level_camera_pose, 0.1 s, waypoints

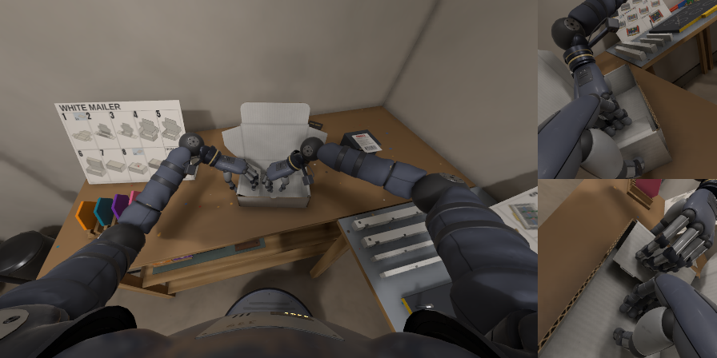R 28 568 399, 0 100 0, -100 0 3, 21, tips 15 29 124, 21 65 125, 4 66 125, -12 66 122, -27 68 110. L -89 524 372, 23 95 -20, -97 23 -2, 49, tips 15 -18 124, 21 -81 126, 4 -83 125, -12 -78 122, -28 -77 109. Base. Head 1 52. Camera 585, 0 79 62, 100 0 0
R507642350500600500400500503021t500500500i500500500m500500500r500500500l500500500 L478631343523595480403523498049t500500500i500500500m500500500r500500500l500500500 B500500500 E500500

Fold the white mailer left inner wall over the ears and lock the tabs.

R507645350500600500400500503019t500503499i500504501m500500501r500499500l500499500 L476635343508589455400508498039t500494499i500505499m501503500r500501500l500499500 E501498
